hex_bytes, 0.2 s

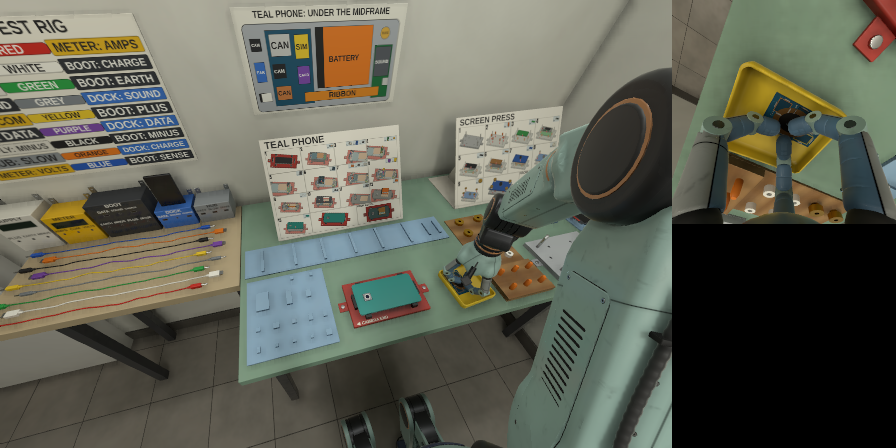R 344 591 354, 0 100 -1, -31 1 95, 12, tips 0 -13 132, 12 7 132, -12 7 132. Base. Head -14 46. Camera 1396, 0 72 70, 100 0 0

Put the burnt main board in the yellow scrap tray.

80080180C800800800FFF800800800800800800800800800800800800800800
